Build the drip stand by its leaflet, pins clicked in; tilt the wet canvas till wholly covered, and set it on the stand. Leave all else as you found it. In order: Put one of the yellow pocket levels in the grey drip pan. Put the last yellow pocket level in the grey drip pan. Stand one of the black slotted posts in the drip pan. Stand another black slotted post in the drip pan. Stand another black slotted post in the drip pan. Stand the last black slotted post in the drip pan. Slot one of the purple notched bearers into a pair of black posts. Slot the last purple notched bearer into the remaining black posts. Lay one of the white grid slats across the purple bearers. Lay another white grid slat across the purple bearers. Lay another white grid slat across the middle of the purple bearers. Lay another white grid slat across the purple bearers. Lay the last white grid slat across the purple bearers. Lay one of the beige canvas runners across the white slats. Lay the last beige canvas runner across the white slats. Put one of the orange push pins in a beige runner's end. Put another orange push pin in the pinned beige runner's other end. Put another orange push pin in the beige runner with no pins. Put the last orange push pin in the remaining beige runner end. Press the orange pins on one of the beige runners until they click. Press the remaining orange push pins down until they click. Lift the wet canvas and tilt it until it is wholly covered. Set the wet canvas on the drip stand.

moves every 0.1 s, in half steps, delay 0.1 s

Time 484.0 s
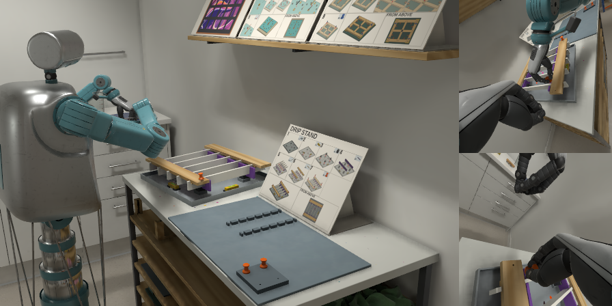C516 R413634745509599505513493599002t515537624i521555625m504554626e429600650 L383615765500600500401500514000t515456623i523451625m505451624e301605758

R482520511e495492509
R495516503t500510497i500495498e500498500
Rt499508498i500496499m501495498e501500498
hold
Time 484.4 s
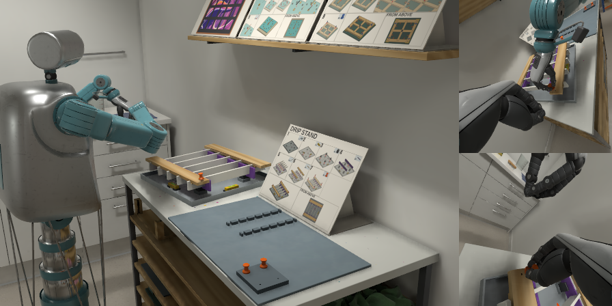C516 R410637746509599506513493599003t515537624i521555625m504554626e429599651 L383615765500600500401500514000t515456623i523451625m505451624e301605757

Ri500497499
hold
hold
R500504500501500496500
R498506499501500493500e504492501
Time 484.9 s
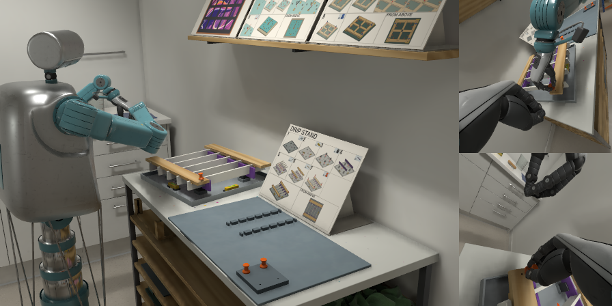C516 R411637746509599506513493599003t515537625i522555625m504555626e429599651 L383615765500600500401500514000t515456623i523451625m505451624e301605757

R496506499502500491500e507488501
R498506499504500493500
R498510499502500494500e506492500
R500510500e506488502
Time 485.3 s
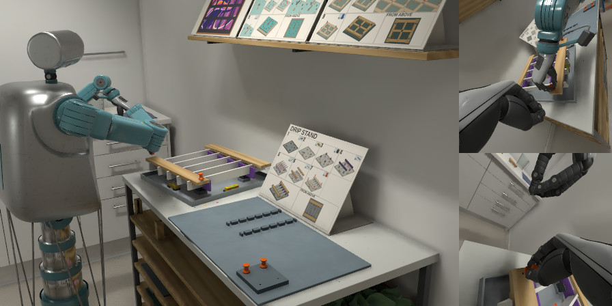C516 R410639746515599508513490599003t515537625i522555625m504555626e430598651 L383615765500600500401500514000t515456623i523451625m505451624e301605758

R500510500e504488501
R500512500e504492501
R500508500e504490501
R500508500e503492503
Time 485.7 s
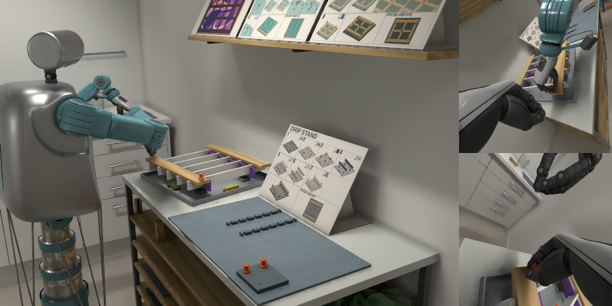C516 R410640746516598508513490599003t515537625i522555625m504555626e431595652 L383615765500600500401500514000t515456623i523451625m505451624e301605758

R500506500t500510496i499496498m500494497e502496501
R500506500t501511496
Rt501512496i499495498m500493497
hold
